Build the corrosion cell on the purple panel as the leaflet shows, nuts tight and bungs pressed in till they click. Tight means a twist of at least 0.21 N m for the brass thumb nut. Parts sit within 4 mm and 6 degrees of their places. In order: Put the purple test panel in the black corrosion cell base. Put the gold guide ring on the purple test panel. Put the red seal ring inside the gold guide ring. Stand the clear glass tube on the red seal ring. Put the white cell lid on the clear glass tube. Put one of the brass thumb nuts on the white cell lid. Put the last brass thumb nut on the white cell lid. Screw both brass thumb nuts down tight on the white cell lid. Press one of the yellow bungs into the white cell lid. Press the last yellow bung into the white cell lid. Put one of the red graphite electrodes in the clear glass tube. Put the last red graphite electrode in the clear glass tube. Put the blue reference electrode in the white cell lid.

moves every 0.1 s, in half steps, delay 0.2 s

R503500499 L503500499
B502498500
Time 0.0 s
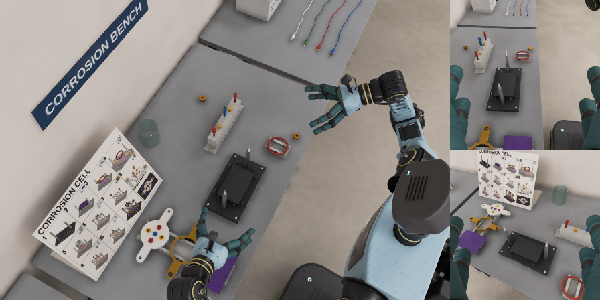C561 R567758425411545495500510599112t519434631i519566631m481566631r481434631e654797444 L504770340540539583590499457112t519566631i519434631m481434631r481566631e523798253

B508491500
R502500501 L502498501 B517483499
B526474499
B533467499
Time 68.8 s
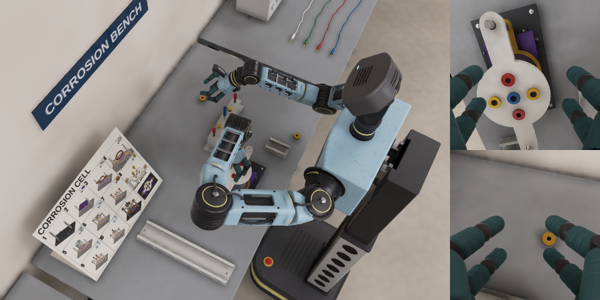C561 R488837503429569517523500597037t519473631i519527631m481527631r481473631e599825483 L508826413492599491425500566078t518547632i519453631m481451632r481548631e495751346

R475566550499482497500 L438482471489562519500t500489500i500512500m500512500r500488500e509490466
R485550531 L439484469491562520500t500488500i500512500m500512500r500488500e511492458
R495528513502494501500 L440484467494562519500t500489500i500511500m500512500r500488500
R500512504502498501500 L440484467494562519500t500494500i500505500m500511500r500495500
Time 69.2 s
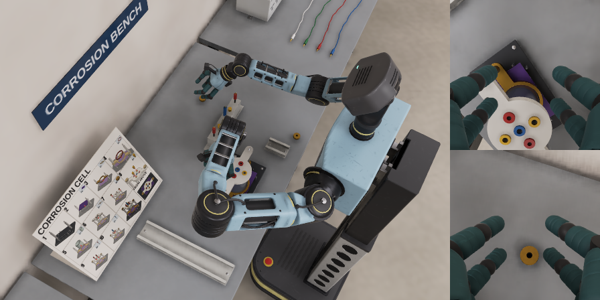C561 R480852516429571503505501600037t519473631i519527631m481527631r481473631e593818489 L495822407478597489458500591047t518532632i519468631m481465631r481533631e496750341

L439486469496564520500t500496500i500505500m500506500r500494500
L439488469497564521500t500498499i500501499m500501499r500498499
L438488468501562523500t500494498i500507498m500506498r500492498
L438488468504562523500t500499500i500501500m500502500r500498500
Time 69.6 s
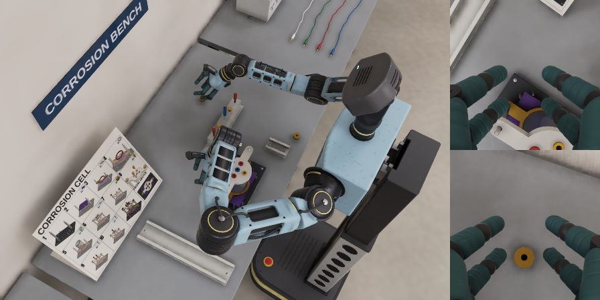C561 R480855517429571502503500600037t519473631i519527631m481527631r481473631e591817489 L484820402465593498494500600031t518523632i519476631m481476631r481524631e499751330

L439490466505562521500
L440490467506564519500
L439490466507562520500t500501500
L439492466510562519500
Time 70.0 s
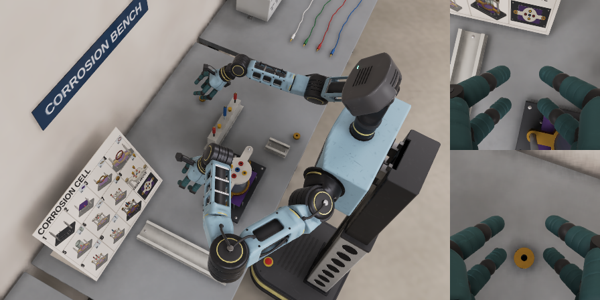C561 R480855517429571503504500600037t519473631i519527631m481527631r481473631e591817489 L473818397456589515531500595027t518521631i519478631m481478631r481521631e505757316

L439494466511562517500
L439496466514564517500
L438496468515562515500
L439498469515558515500
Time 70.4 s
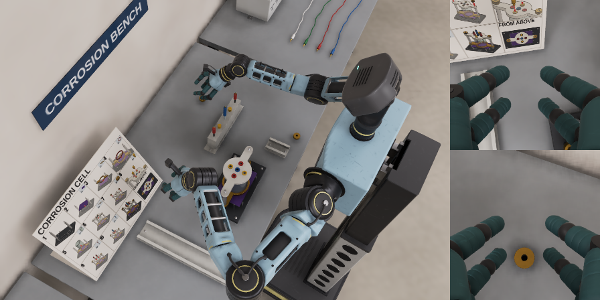C561 R480855517429571503504500600037t519473631i519527631m481527631r481473631e591817489 L462817392457583536564499577028t518522631i519478631m481478631r481522631e516766303

L451502473514548512500
L463506480510536510500
L481504489
L493502496503510504500
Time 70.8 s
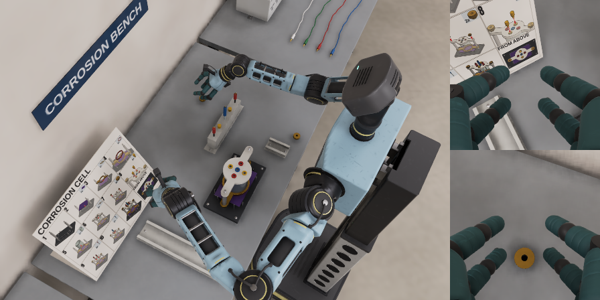C561 R480855517429571503504500600037t519473631i519527631m481527631r481473631e591817489 L452817387466576556585499553028t518522631i519478631m481478631r481522631e521770299

hold
hold
hold
hold
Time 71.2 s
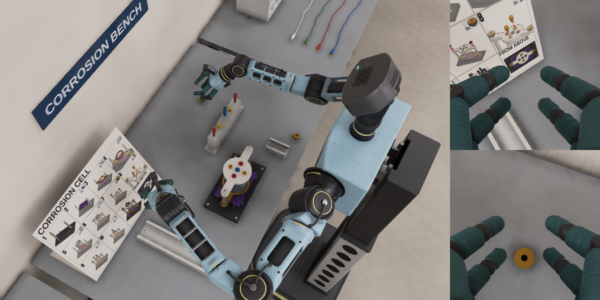C561 R480855517429571503504500600037t519473631i519527631m481527631r481473631e591817489 L450818386469574559588500547028t518522631i519478631m481478631r481522631e521770299

R503512499
R504524497
R504536497
R505540498
R504538500
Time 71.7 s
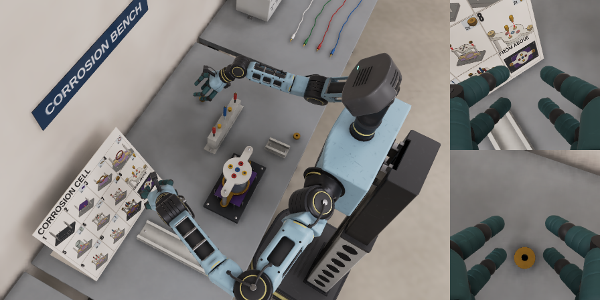C561 R480858517429571503504500600037t519473631i519527631m481527631r481473631e591817488 L450818386469574559588500547028t518522631i519478631m481478631r481522631e521770299

R504532500t500506500i500494500m500495500r500505500
R503522499t500512500i500488500m500488500r500511500
R503512499t500512500i500488500r500512500
Rt500506500i500489500m500489500r500512500
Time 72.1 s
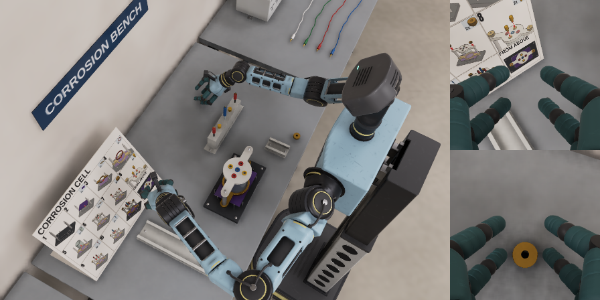C561 R480864517429571503504500600032t519476631i519525631m481525631r481475631e590817487 L450818386469574559588500547028t518522631i519478631m481478631r481522631e521770299

Rt500506500i500494500m500501500r500499500
Rt500502499i500498499m500496499r500503499
Rt500506498i500493497m500489496r500510496
Rt500509495i500487493m500481493r500518493
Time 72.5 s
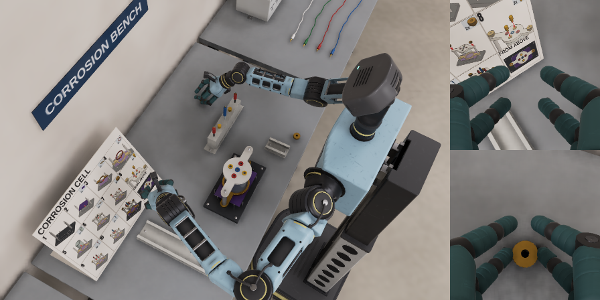C561 R480865516429571503504500600012t519485631i519513631m481519632r481481632e590818487 L450817386469574559588500547028t518522631i519478631m481478631r481522631e521770299

Rt500511494i500483491m500477490r500523490
Rt500508496i500487493r500522491
Ri500490495
hold
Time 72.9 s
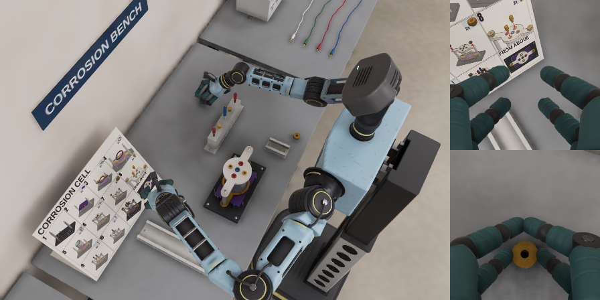C561 R480865517429571503504500600000t519493628i519505627m481518631r481481631e590817487 L450818386469574559588500547028t518522631i519478631m481478631r481522631e521770299

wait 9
R504476497500498500500
R504450493
R506414476500492500500e517498519
R512392454500488500500
R518384426500480500500
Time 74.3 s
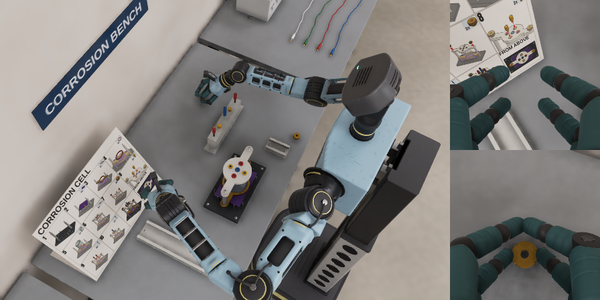C561 R480862516429571502503500600000t519493628i519505627m481518631r481481631e591818487 L450818386469574559588500547028t518522631i519478631m481478631r481522631e521770299

R523390401499472502500
R527402380497466501500
R528414367498464499500
R530428359498462499500
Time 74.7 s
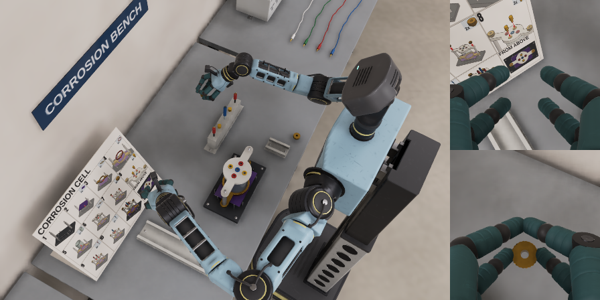C561 R482844505429571496494499600000t519493628i519505627m481518631r481481631e595819490 L450818386469574559588500547028t518522631i519478631m481478631r481522631e521770299

R530438354498460499500
R530448350498458499500
R532454346498456499500
R533462345498456499500
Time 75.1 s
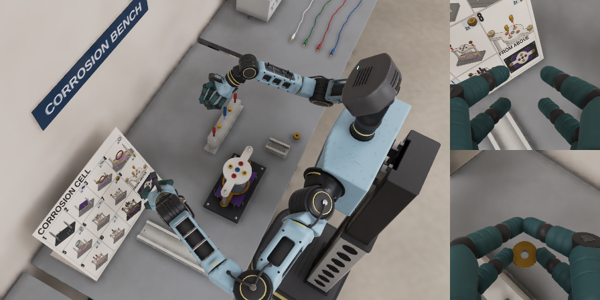C561 R487831482432571481473499596000t519493628i519505627m481518631r481481631e596820488 L450818386469574559588500547028t518522631i519478631m481478631r481522631e521770299

R531466344497456501500
R531472344498456499500
R532476342498456499500
R532480342500456500500
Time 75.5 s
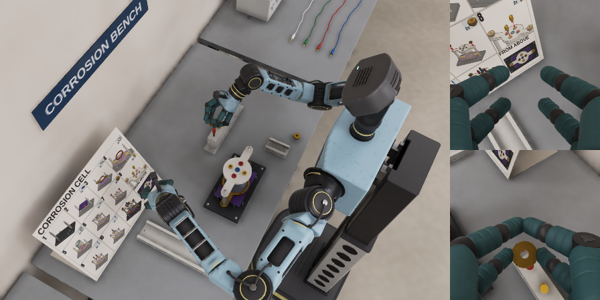C561 R491824459438571467453499588000t519493628i519505627m481518631r481481631e593821484 L450818386469574559588500547028t518522631i519478631m481478631r481522631e521770299

R533484340497456501500
R533488340497456501500
R534494343498456499500
R531500353500460500500
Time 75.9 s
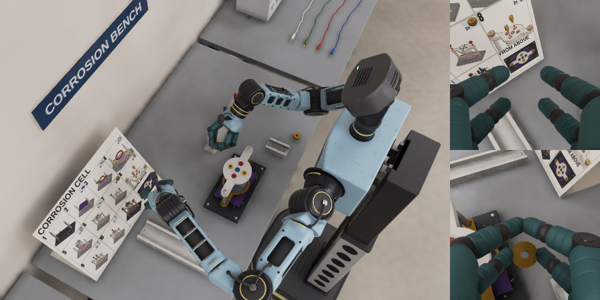C561 R497821429449571451430500572000t519493628i519505627m481518631r481481631e587821477 L450818386469574559588500547028t518522631i519478631m481478631r481522631e521770299

R528506367500464500500
R523512396499472502500
R518516426497478501500
R513514459
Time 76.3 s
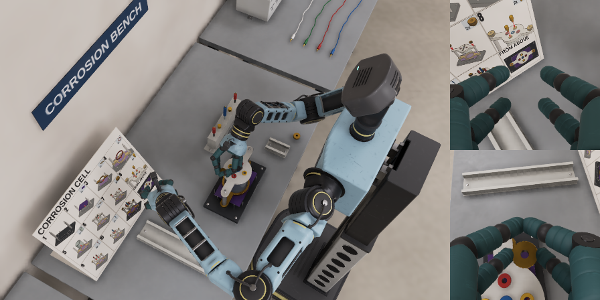C561 R502821403462571441416500554000t519493628i519505627m481518631r481481631e581820467 L450818386469574559588500547028t518522631i519478631m481478631r481522631e521770299

hold
hold
R503498499
hold
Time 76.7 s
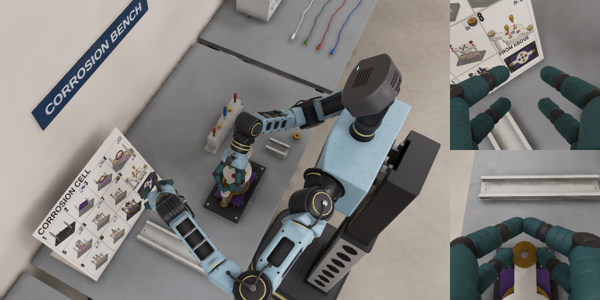C561 R504823393468571437411500545000t519493628i519505627m481518631r481481631e580820463 L450818386469574559588500547028t518522631i519478631m481478631r481522631e521770299

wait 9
R502500501
R500504500
R501508498502500501500
R501510498
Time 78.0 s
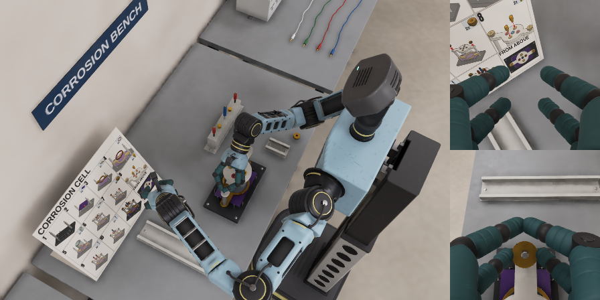C561 R504823393468570437411500545000t519493628i519505627m481518631r481481631e580819463 L450818386469574559588500547028t518522631i519478631m481478631r481522631e521770299

R503512499
R502512501
R504514502
R504514502
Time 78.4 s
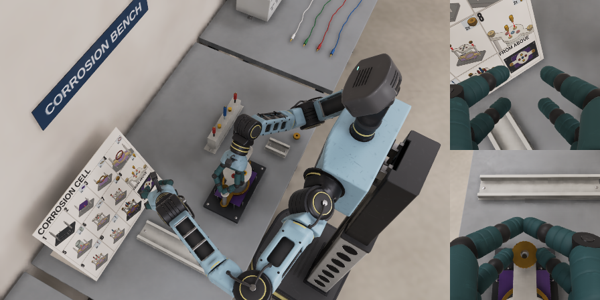C561 R503825393468571437411500545000t519493628i519505627m481518631r481481631e580820463 L450818386469574559588500547028t518522631i519478631m481478631r481522631e521770299

R504512502
R502508501
hold
hold
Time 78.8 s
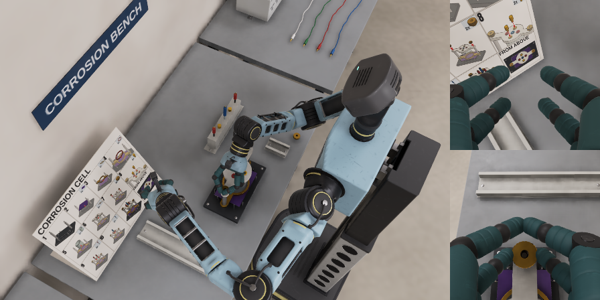C561 R504827393468571437411500545000t519493628i519505627m481518631r481481631e581820463 L450818386469574559588500547028t518522631i519478631m481478631r481522631e521770299

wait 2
Rm500479491
Rt500505498i500491496
R502498501t500499500i500498499m500486494r500515494
Rt500488502i500512502m500499498r500502498
Rt500481503i500521504m500509500r500493500
Rt500483502i500521503m500510500r500492500
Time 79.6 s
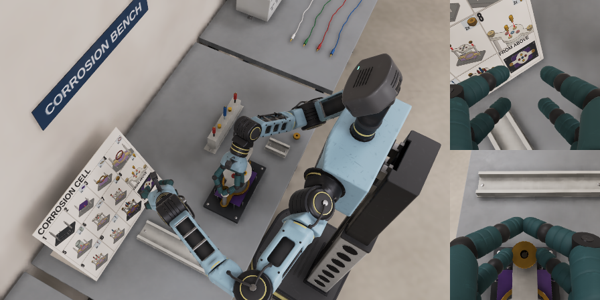C561 R504828393468571437411500545000t519492628i519505627m481518631r481481631e581821463 L450818386469574559588500547028t518522631i519478631m481478631r481522631e521770299

Rt500490501i500514502m500510500r500492500
R504498500m500505501r500496501
Rm500501500r500499500
hold
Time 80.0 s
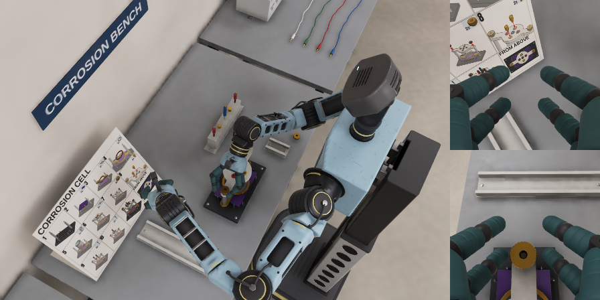C561 R503828393468571437411500545035t519474631i519525631m481527631r481473631e581821463 L450818386469574559588500547028t518522631i519478631m481478631r481522631e521770299

hold
R502478501
R503456504
R506444519e479480513
R507446541
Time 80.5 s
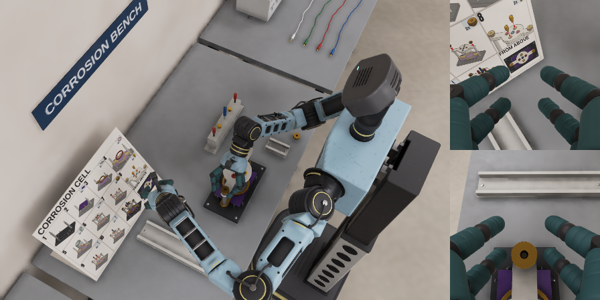C561 R503827393468571437411500545037t519474631i519526631m481527631r481473631e581820463 L450818386469574559588500547028t518522631i519478631m481478631r481522631e521770299

R513458580500502500500
R519472615
R531490638
R540504647
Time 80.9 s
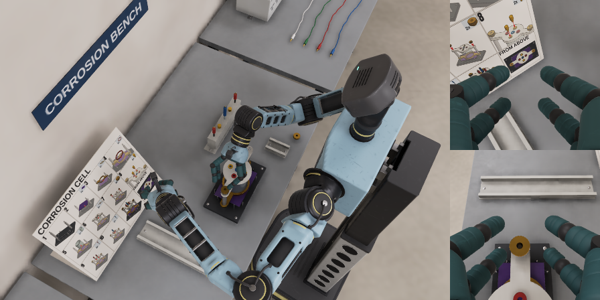C561 R504818399467571437411499546037t519473631i519527631m481527631r481473631e579818467 L450818386469574559588500547028t518522631i519478631m481478631r481522631e521770299

R551514647501502498500
R562522644
R575528637
R586536630
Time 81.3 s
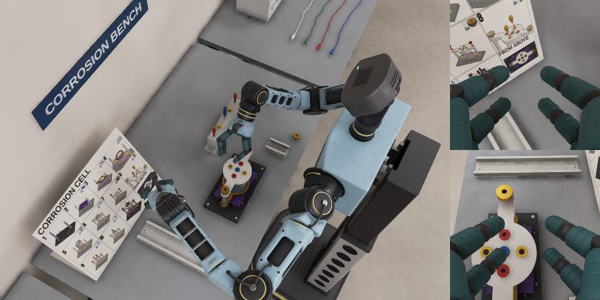C561 R509817420467570437411499547037t519473631i519527631m481527631r481473631e588821480 L450818387469574559588500547028t518522631i519478631m481478631r481522631e521770299

R598542620501500498500
R611546609
R621550596499502497500e646504525
R626554586
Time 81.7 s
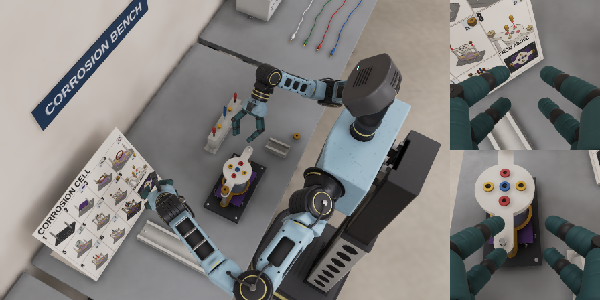C561 R523823445466571438412499548037t519473631i519527631m481527631r481473631e607824490 L450818386469574559588500547028t518522631i519478631m481478631r481522631e521770299

R632558571
R636562559501500498500
R639566549e662462471
R638572539e650458452
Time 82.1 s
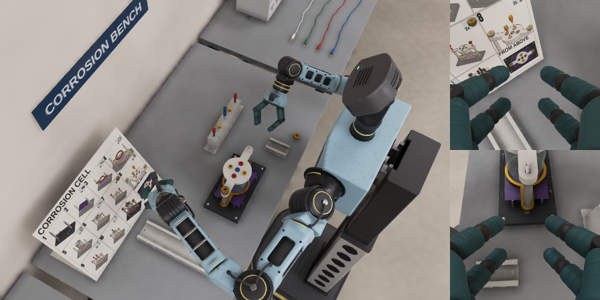C561 R543832461465570438413500549037t519473631i519527631m481527631r481473631e633823494 L450818386469574559588500547028t518522631i519478631m481478631r481522631e521770299

R628578529
R613580519501500498500
R580574512
R552562506
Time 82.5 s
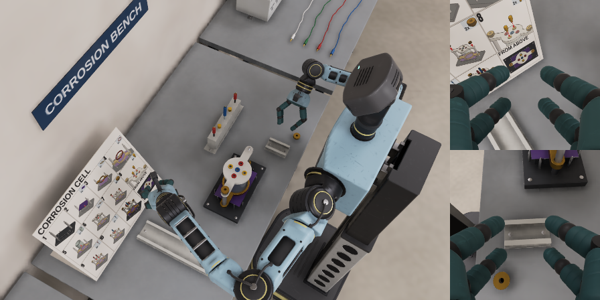C561 R563842468464570438413500550037t519473631i519527631m481527631r481473631e659817487 L451817387469574559588500547028t518522631i519478631m481478631r481522631e521770299

R526540503
hold
R504506500
hold
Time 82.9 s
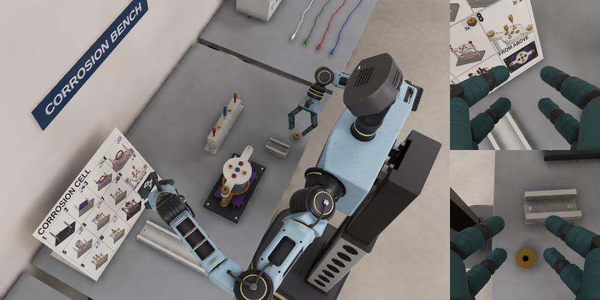C561 R577854470465570438413500550037t519473631i519527631m481527631r481473631e669813480 L450817386469574559588500547028t518522631i519478631m481478631r481522631e521770299

hold
hold
R500512500
R497526501
R497536501500498500500
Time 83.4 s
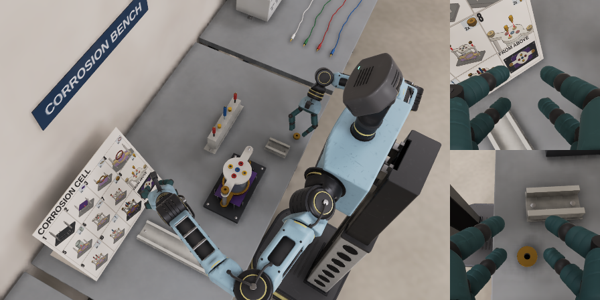C561 R577855470465571439413500550037t519473631i519527631m481527631r481473631e669813480 L450818387469574559588500547028t518522631i519478631m481478631r481522631e521770299

R500540500
R503538499
R503534499t500505500i500495500m500495500r500506500
R503524499t500511500i500489500m500489500r500512500
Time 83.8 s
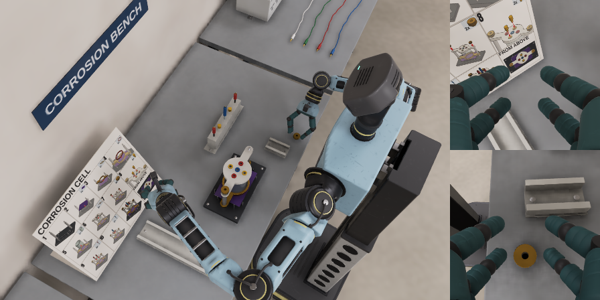C561 R576861470466571438413501549037t519473631i519527631m481527631r481473631e667815480 L450818387469574559588500547028t518522631i519478631m481478631r481522631e521770299

Rt500511500i500489500m500489500
Rt500511500i500489500m500489500r500511500
Rt500499500i500499499m500498499r500502499
Rt500501498i500495497m500492496r500509496
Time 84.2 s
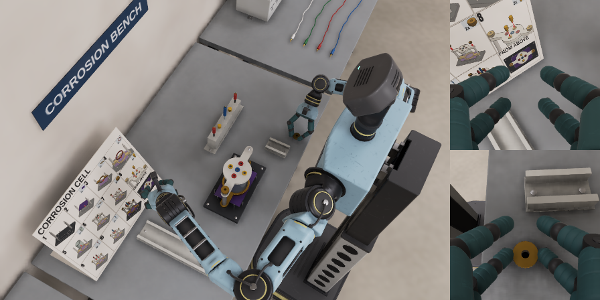C561 R576865470466571438413500549020t519482631i519519631m481520631r481481631e667815479 L450818387469574559588500547028t518522631i519478631m481478631r481522631e521770299

Rt500505496i500489494m500484493r500516492
Rt500509496i500485493m500480492r500520491
Rt500507497
R502500501i500494497
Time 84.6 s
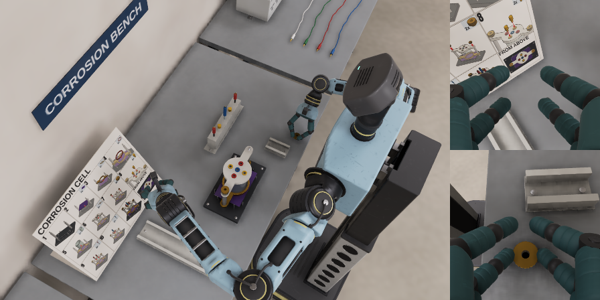C561 R576865470466571438413500549005t519488628i519509627m481519630r481482630e667815479 L450818387469574559588500547028t518522631i519478631m481478631r481522631e521770299

Ri500497499
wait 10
R495480497500502500500
R482460492500504500500
R456436485500508500500
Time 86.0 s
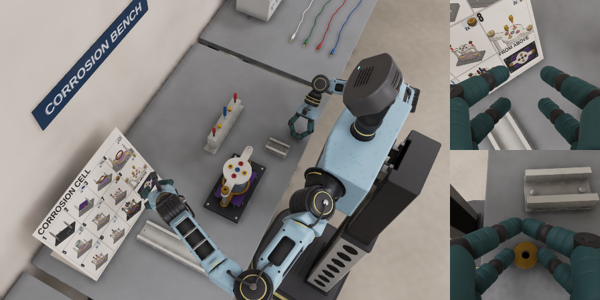C561 R576865470466571438413500549000t519491627i519504625m481519630r481482630e667815479 L450818387469574559588500547028t518522631i519478631m481478631r481522631e521770299

R430420478499510502500
R405412469499514502500
R391410461499518502500e413544525
R386412453499522502500e395548520
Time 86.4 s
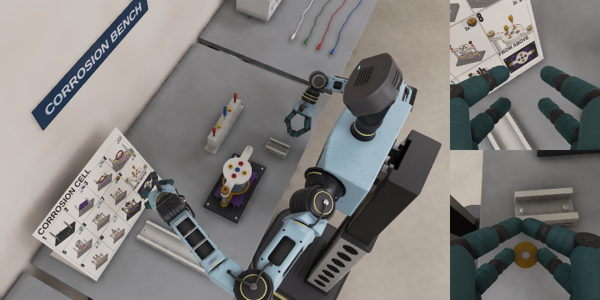C561 R572858469464571440414501551000t519491627i519504625m481519630r481482630e664817481 L450817387469574559588500547028t518522631i519478631m481478631r481522631e521770299

R385412448499524502500e384546512
R387412440499526502500e375542504
R389414432499528502500e366536495
R398414421501530503500e364530482
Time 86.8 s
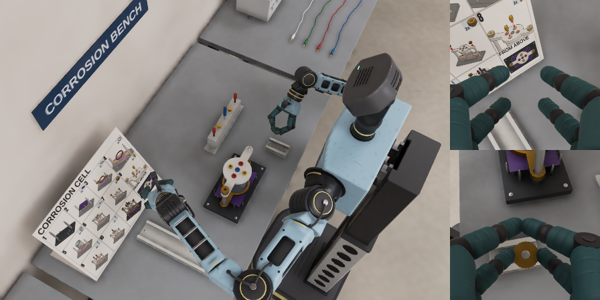C561 R550842461457571444421501562000t519491627i519504625m481519630r481482630e647824486 L450818387469574559588500547028t518522631i519478631m481478631r481522631e521770299

R409416413501532503500
R428428410499532502500
R450448413498530504500
R473478433498524504500
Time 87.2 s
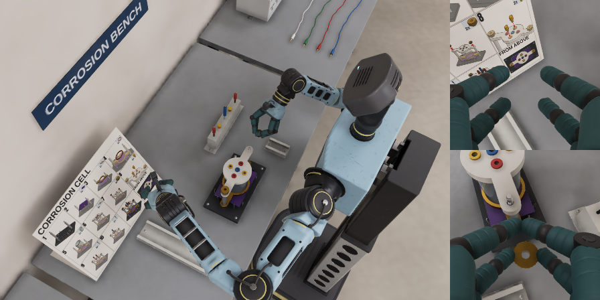C561 R532827449449572453433500574000t519491627i519504625m481519630r481482630e624830484 L450818387469574559588500547028t518522631i519478631m481478631r481522631e521770299

R488502455498516504500
R499510477499508502500
hold
hold
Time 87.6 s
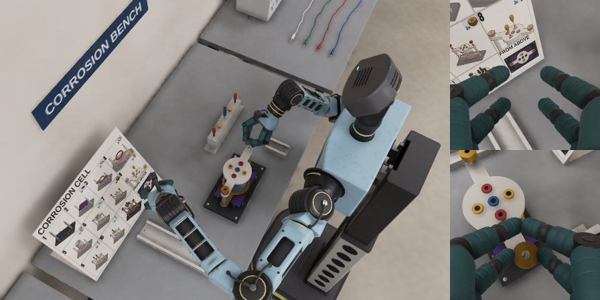C561 R525822436441571461444500583000t519491627i519504625m481519630r481482630e613831477 L450818386469574559588500547028t518522631i519478631m481478631r481522631e521770299

hold
hold
hold
hold
hold
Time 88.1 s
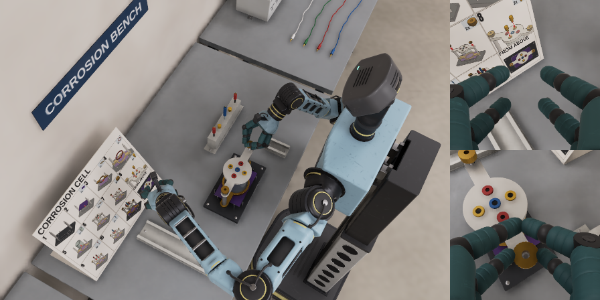C561 R524823435441571461446500584000t519491627i519504625m481519630r481482630e614832476 L450818386469574559588500547028t518522631i519478631m481478631r481522631e521770299

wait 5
R502502501
R502508501
R503512499
R503512499
R503512499
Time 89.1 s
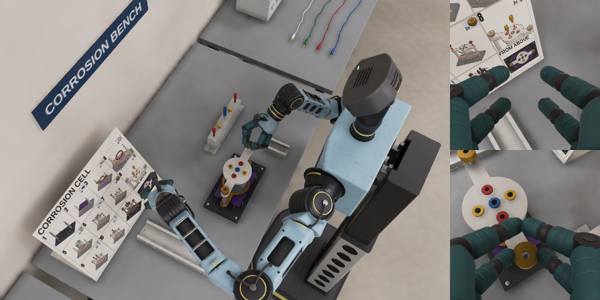C561 R524824435441571461446500584000t519491627i519504625m481519630r481482630e614832476 L450818386469574559588500547028t518522631i519478631m481478631r481522631e521770299

R504512502
R504512502
R504512502
hold
